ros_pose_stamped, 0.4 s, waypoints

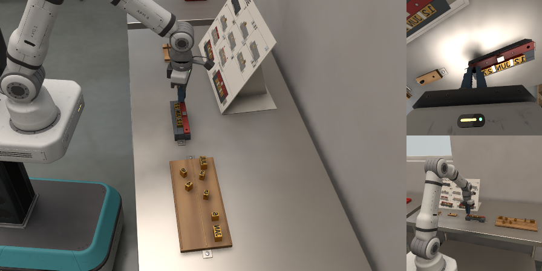R 549 47 57, -1 0 -100, -10 -99 0, 9. Base. Camera 663 -1051 955, -3 72 -70, 100 6 3
pose: {position: {x: 0.5494, y: 0.0469, z: 0.0569}, orientation: {x: -0.999, y: 0.052, z: 0.004, w: 0.001}}
gripper: {position: 0.0085}
base: {forward: 0.0000, left: 0.0000, turn_left: 0.000}

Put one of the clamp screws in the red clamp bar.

pose: {position: {x: 0.5494, y: 0.0469, z: 0.0469}, orientation: {x: -0.999, y: 0.053, z: 0.003, w: 0.001}}
gripper: {position: 0.0004}
base: {forward: 0.0004, left: 0.0000, turn_left: 0.000}
